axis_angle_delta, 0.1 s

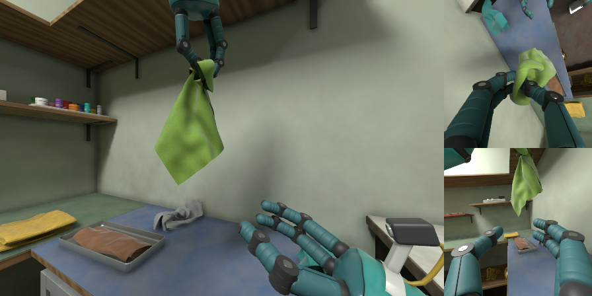R 399 83 1018, 16 93 34, 99 -15 -6, 49, tips 0 -34 145, 12 33 147, -12 33 147. L 456 202 1272, 35 0 -94, -81 50 -30, 0, tips 0 9 147, 12 -9 148, -12 -8 147. Base. Head 26 0. Camera 189 39 1116, 90 43 0, 43 -90 0

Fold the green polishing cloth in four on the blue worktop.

right position: 0.5 1.4 0.3; rotation: 0.11 -0.45 0.89 2.4; gripper: 4.0; thumb: 0.0 0.5 -0.1; index: 0.0 -0.5 0.0; middle: 0.0 -0.5 0.0
left position: 0.0 0.0 0.0; gripper: 0.0; thumb: 0.0 -2.4 -1.3; index: 0.0 2.0 -1.0; middle: 0.0 1.8 -0.9
base: 0.0 0.0 0.0
